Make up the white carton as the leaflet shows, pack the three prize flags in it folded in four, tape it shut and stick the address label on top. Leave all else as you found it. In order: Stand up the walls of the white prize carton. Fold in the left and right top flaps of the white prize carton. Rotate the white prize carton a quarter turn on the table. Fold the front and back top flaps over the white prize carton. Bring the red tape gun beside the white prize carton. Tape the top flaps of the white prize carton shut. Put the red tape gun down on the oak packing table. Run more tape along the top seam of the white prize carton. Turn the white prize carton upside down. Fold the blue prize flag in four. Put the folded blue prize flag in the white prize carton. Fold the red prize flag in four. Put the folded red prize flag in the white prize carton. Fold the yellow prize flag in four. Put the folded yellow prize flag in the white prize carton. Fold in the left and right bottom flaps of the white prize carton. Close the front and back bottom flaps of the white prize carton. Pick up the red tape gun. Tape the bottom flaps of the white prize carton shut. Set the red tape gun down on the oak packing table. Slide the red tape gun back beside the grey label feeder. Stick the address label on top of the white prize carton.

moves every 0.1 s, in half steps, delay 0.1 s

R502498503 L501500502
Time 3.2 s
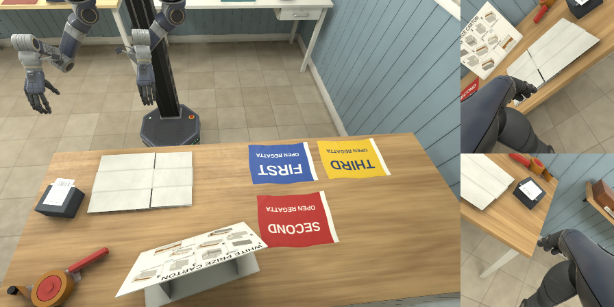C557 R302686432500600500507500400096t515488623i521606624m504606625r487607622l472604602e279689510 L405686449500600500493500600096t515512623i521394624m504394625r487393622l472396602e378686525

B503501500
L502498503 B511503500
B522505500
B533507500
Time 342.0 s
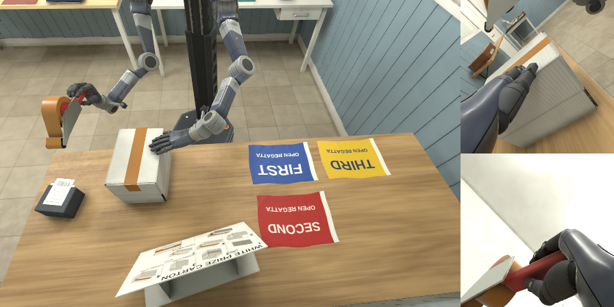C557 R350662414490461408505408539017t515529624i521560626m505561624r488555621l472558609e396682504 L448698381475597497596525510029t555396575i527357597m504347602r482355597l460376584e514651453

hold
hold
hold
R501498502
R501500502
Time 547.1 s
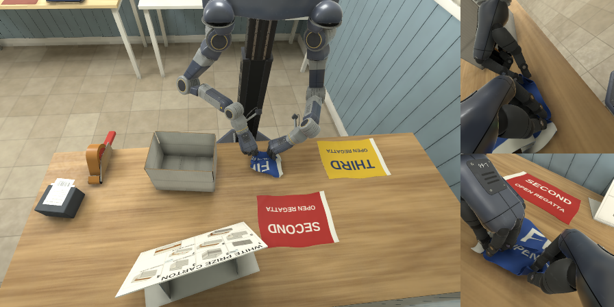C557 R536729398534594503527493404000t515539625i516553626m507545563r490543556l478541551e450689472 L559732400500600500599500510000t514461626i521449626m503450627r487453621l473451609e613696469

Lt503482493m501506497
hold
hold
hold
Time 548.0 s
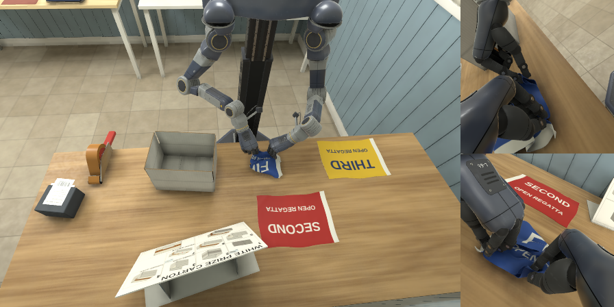C557 R536724398534594502526493404000t515539625i516553626m507545563r490543556l478541551e451689471 L559728400500600500599500511000t514460625i522450626m504450626r487453621l473451609e615696467

R512458483498494504500e542520486 L509450488500494500500
R515460476496492505500 L513454477500486500500
R515462473496492505500 L517458472500484500500
R516464475496492505500 L517460472498484501500
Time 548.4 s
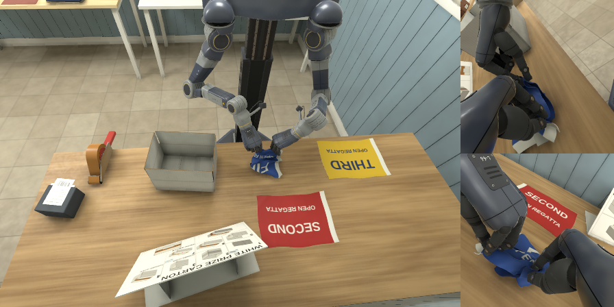C557 R539714394531595502531492405000t515539625i516553626m507545563r490543556l478541551e459693468 L561717397500600500599500516000t514460625i522450626m504450626r487453621l473451609e618693461

R516464475496492505500 L518460471498482501500
R513464475496492505500 L518460471500482500500
R514462472496492505500 L518460471500482500500
R514462472496492505500 L518460471500482500500
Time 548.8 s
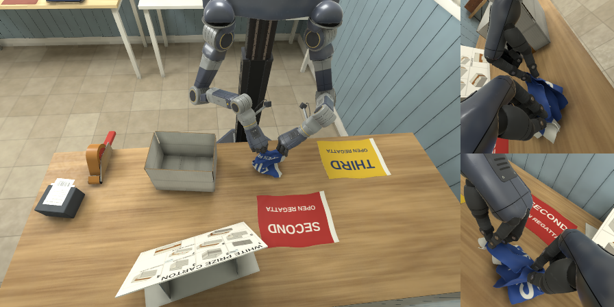C557 R542707388527596503538492408000t515539625i516553626m507545563r490543556l478541551e465694458 L565708390500600500596500529000t514460625i522450626m504450626r487453621l473451609e622690456

R515462473495492504500 L518460471500484500500
R515462473495492504500 L518460471500484500500
R515462473496492505500 L518460471500482500500
R515464476496492505500 L517462472500484500500e518478474
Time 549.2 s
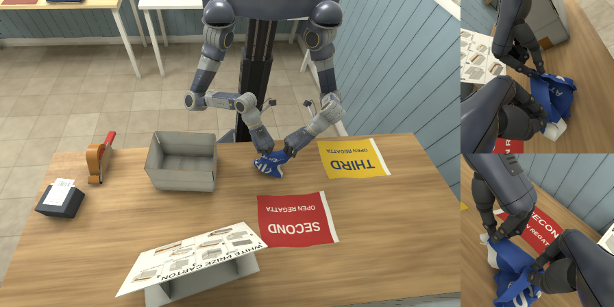C557 R545699381523597502544491411000t515539625i516553626m507545563r490543556l478541551e463688441 L569699383500600500591500541000t514460625i522450626m504450626r487453621l473451609e625686449

R509476486 L511476484498490501500
hold
L500500503499500498500
L500500503
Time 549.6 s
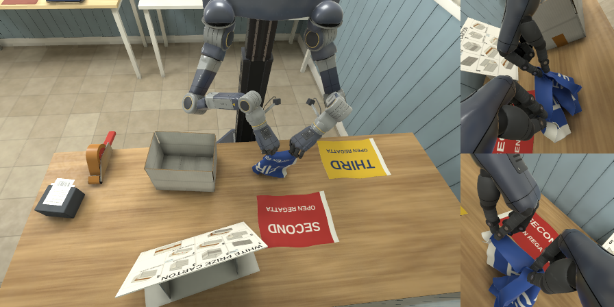C557 R547694377521598501547491412000t515539625i516553626m507545563r490543556l478541551e463683433 L571694379499600500588501548000t514460625i522450626m504449626r487453621l473451609e627683446

hold
hold
L501500502
hold
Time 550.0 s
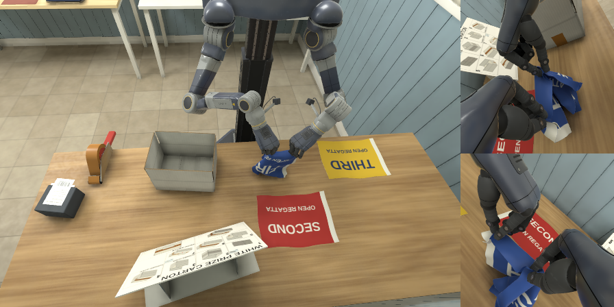C557 R547694377521598501547491412000t515539625i516553626m507545563r490543556l478541551e463683433 L572694379500600500588500548000t514460625i522450626m504449626r487453621l473451609e627683446

hold
hold
L501500502
hold
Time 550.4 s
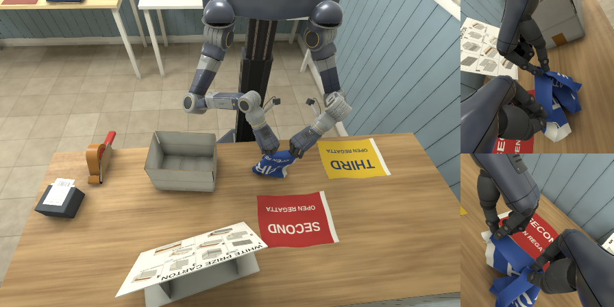C557 R547694378521598501547491412000t515539625i516553626m507545563r490543556l478541551e463683433 L572694379500600500588500548000t514460625i522450626m504449626r487453621l473451609e627683446

hold
hold
hold
R495470496 L496470498
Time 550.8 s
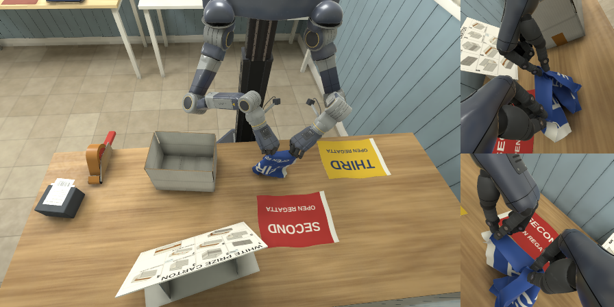C557 R547694378521598501547491412000t515539625i516553626m507545563r490543556l478541551e463683433 L572694379500600500588500548000t514460625i522450626m504449626r487453621l473451609e627683446

R491440492 L492440493
R491430492e494460452 L490430490
R487432490e492458453 L489434488
R480440477 L481442479
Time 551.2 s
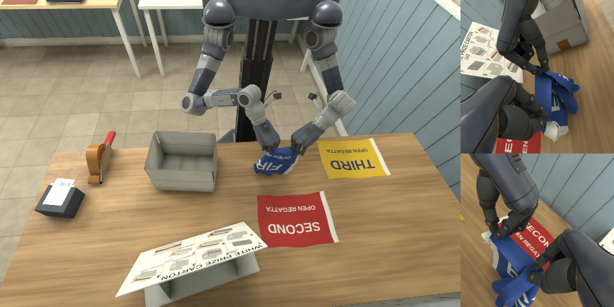C557 R546684376521598501547491412000t515539625i516553626m507545563r490543556l478541551e462678426 L570684377500600500588500548000t514460625i522450626m504449626r487453621l473451609e628678439

R472452466 L472452466
R466462458 L466462458
R464468452 L464468452
R462472451 L462470451
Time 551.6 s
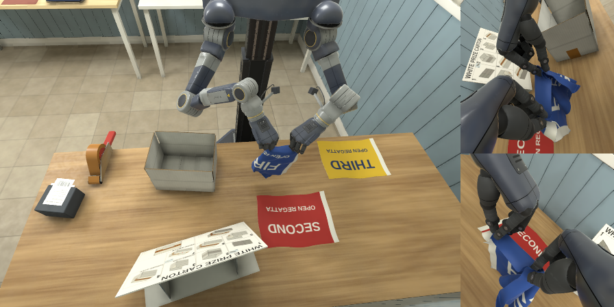C557 R540673369521598501547491412000t515539625i516553626m507545563r490543556l478541551e460671420 L565673370500600500588500548000t514459625i522450626m504449626r487453621l473451609e626669427

R465474454 L466472455
R478482474 L481482475
R494492495
hold
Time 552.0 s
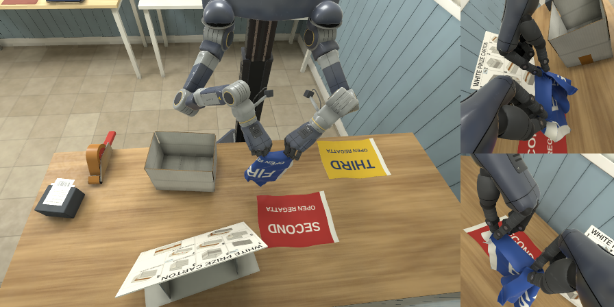C557 R533668359521598501547491412000t515539625i516553626m507545563r490543556l478541551e458666417 L558668360500600500588500548000t514459625i522450626m504449626r487453621l473451609e621661419

R502498503
hold
hold
L498500501
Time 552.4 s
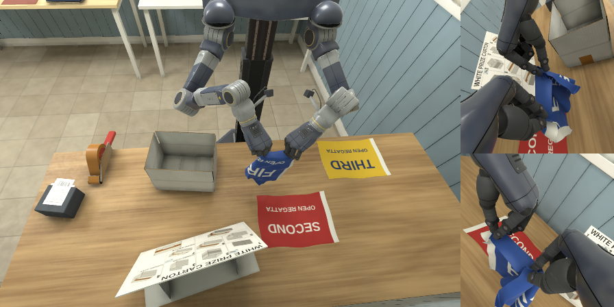C557 R533667359521598501547491412000t515539625i516553626m507545563r490543556l478541551e458666417 L558667361500600500588500548000t514459625i522450626m504449626r487453621l473451609e621661419

hold
hold
hold
R501530504 L502530503e504514512
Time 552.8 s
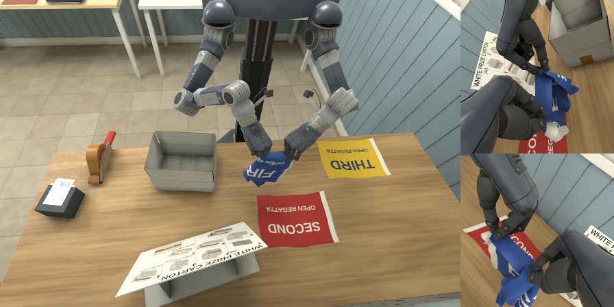C557 R533667359521598501547491412000t515539625i516553626m507545563r490543556l478541551e458666417 L558668361500600500588500548000t514459625i522450626m504450626r487453621l473451609e621661419

R502562506 L505562506e507532525
R507568515 L509568516e507542535
R513562527 L515562526e509544541
R519558535 L519558535
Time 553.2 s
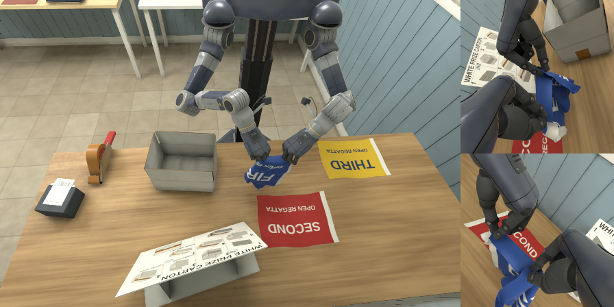C557 R534678360521598501547491412000t515539625i516553626m507545563r490543556l478541551e458673423 L559678362500600500588500548000t514459625i522450626m504450626r487453621l473451609e623667424

R523556540e507534535 L523556540
R523556540 L526556541
R522556539 L523556540
R523556540 L522556539
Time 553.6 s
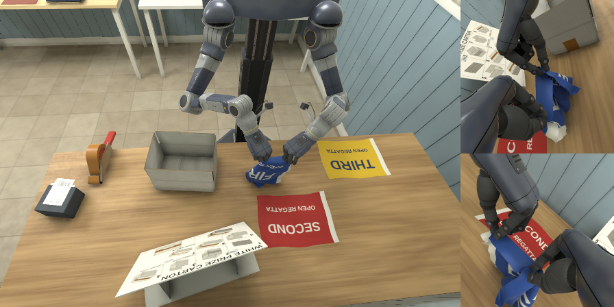C557 R539691368521598501547491412000t515539625i516553626m507545563r490543556l478541551e460681432 L564691370500600499588501548000t514459625i522450626m504450626r487453621l473451609e625678436

R523556540 L525556539
R524552542 L526554543
R527550545 L527550545
R528546549e517524545 L528546547
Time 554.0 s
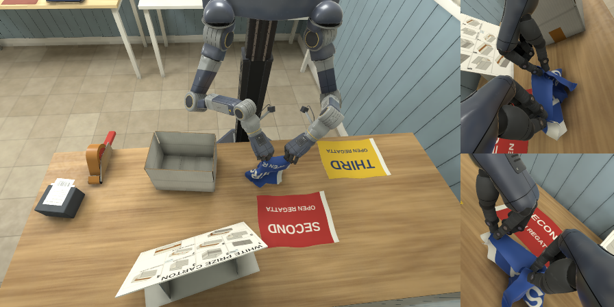C557 R545705378521598501547491412000t515539625i516553626m507545563r490543556l478541551e466691445 L570706380500600499588501548000t514459625i522450626m504450626r487453621l473451609e622689454

R528544549 L529544548
R528544549 L530542550
R529544551 L530542550
R529544551 L530542550
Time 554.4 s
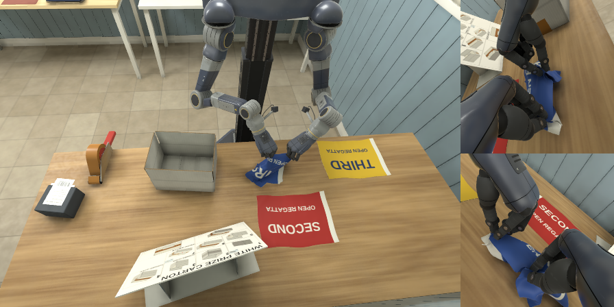C557 R552715389521598501547491412000t515539625i516554626m507545563r490543556l478541551e471696458 L577716390500600499588501548000t514459625i522450626m504450626r487453621l473451609e614696471

R529544551e533516563 L530542550
R529540551e517508545 L530542553
R529538551 L530538553
R530534555 L530534553
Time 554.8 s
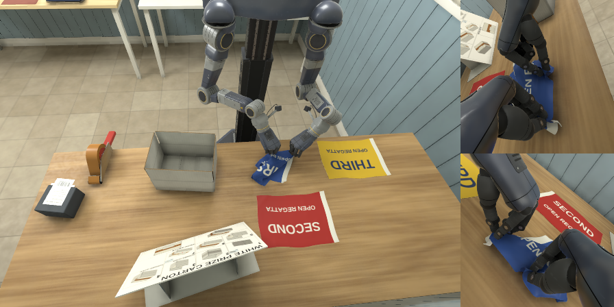C557 R558724399521598501547491412000t515539625i516554626m507545563r490543556l478541551e475698468 L583724400499600499588501548000t514459625i522450626m504450626r487453621l473451609e600699481

R527528555t502517493 L529528551t502484494
R517516535t502510496i502490496m500499503r500499502l500499501 L518516534t502491496i499503498m500500498r500495501l499496501
R505506514t501498498i500503499m500498507r500499504l501498506 Lt502504499i499490501m500490499r499486501l498488501
Rt500489500i498514500m500499506r500497507l501498505 L502500503t501513500i499485500m500489498r500483500l499480501
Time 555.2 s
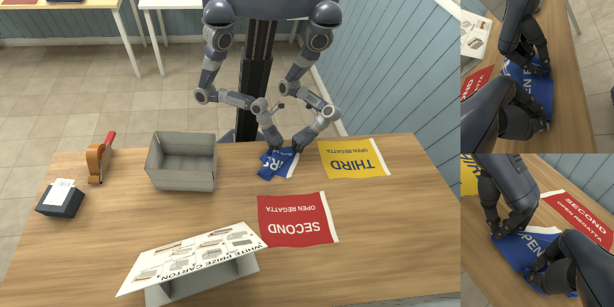C557 R564730408521598501547491412000t515538625i517553626m507545563r490543556l478541551e471697466 L588730410499600499588501548000t514459624i522449626m504449626r487452621l473450610e581698485

Rt500487500i498515500m500499508r500498507l500499503 Lt502516501i499483501m500486500r501488500l501485499
Rm500500505r500499505l500500502 Li500491499m500490501r501491500l501492499
Rt500496500i500504500r500500502 Lt500505500i500497499l501497499
Rm500501502r500500502l500500502 Lt500501500m500498500
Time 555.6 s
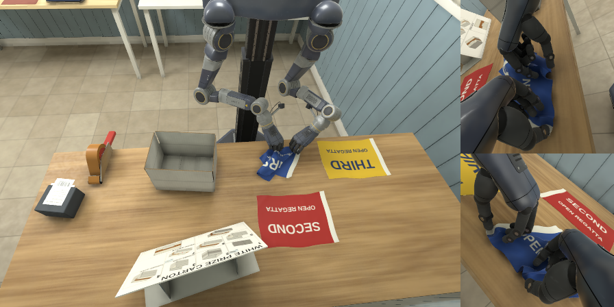C557 R564730409521598501547491412013t515527625i515567626m507543573r490540564l478539556e471697466 L589730410500600500588500548025t515473624i521432626m504434625r488435622l472432610e581698485

R498494501i500499500l500500502 L501494502
R496470498 L500474500
R494446492501500502500l501500501 L502454499500498500500
R485440481500500507500 L506450495500492500500
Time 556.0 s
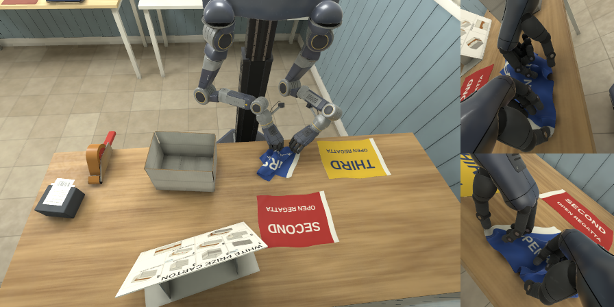C557 R563727408521598501547491412015t515526625i515568626m507544575r490540566l478539559e472697466 L589728410500600500588500548027t515474624i521432625m504432625r488432622l473430609e583699485

R473448471498500511500e611510576 L512452489500484500500
R465458467498500514500e637496581 L517454482500480500500
R464460462498500514500e637484551 L518454481500478500500
R465458461498498514500e615478513 L518456481498476501500
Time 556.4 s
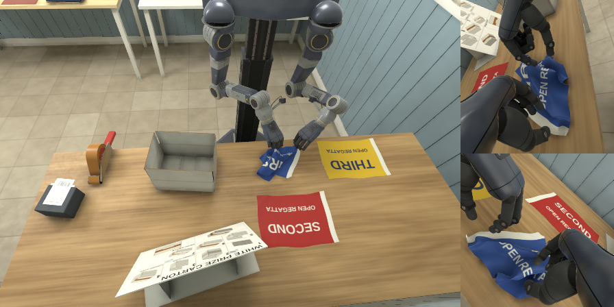C557 R558716402514599501547494412015t515526625i515567626m507544575r490540566l479539559e494699480 L591717407501600500582500557027t515474624i521432625m504432625r488432622l473430609e592699483

R464458459498498514500e594476488 L519456478498476501500e557496489
R464458459498500514500e581476474 L517456479500476500500
R466460463498500514500 L517458482500478500500
R479476479 L509474488500486500500
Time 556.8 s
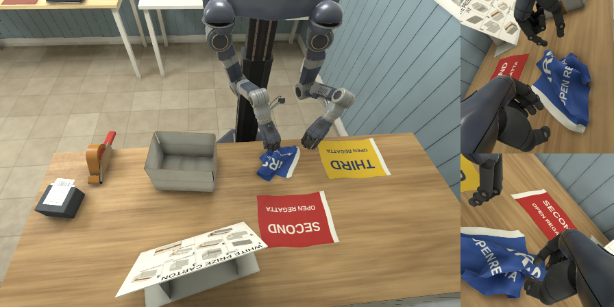C557 R550707393504600501548499412015t515526625i515567626m507544575r490540566l479539559e517694479 L596707402500600500570500571027t515474624i521432625m504432625r488432622l473430609e605699480

R492492496
hold
hold
hold
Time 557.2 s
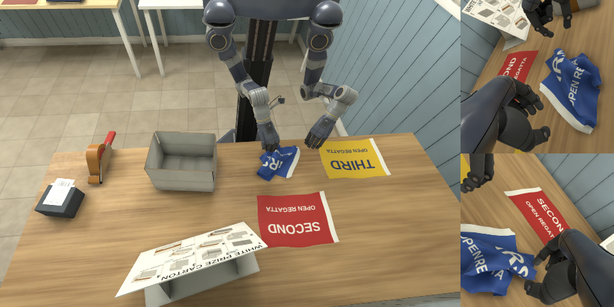C557 R547704390500600500549500413015t515526625i515567626m507544575r490540566l479539559e521692476 L597704401500600500566500575027t515474624i521432625m504432625r488432622l473430609e609698479

hold
hold
L497498502
hold
hold
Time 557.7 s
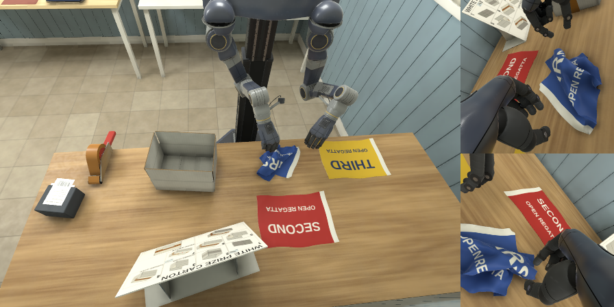C557 R547704390500600500549500413015t515526625i515567626m507544575r490540566l479539559e521692476 L597704401500600500566500575027t515474624i521432625m504432625r488432622l473430609e609698479

hold
Rt500499500i500502500
Rt500491502i500511502m499499510r500499505l500499502
Rt500478501i500523501m498513534r499501524l501497514
Rt500468499i502531499m497536546r497527549l499509538
Rt500472497i505526497m498558537r497557548l493542546
